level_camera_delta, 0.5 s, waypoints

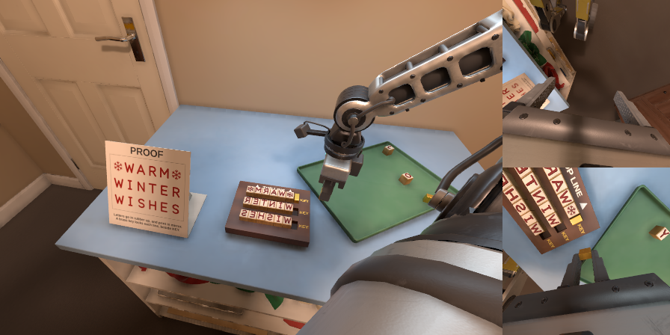R 173 393 341, 0 100 0, 39 0 92, 21. L -298 196 -5, 0 100 0, -79 0 -61, 110. Base. Head -37 43. Camera 473, 0 68 73, 100 0 0

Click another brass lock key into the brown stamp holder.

R439508481500476500491 L500500500
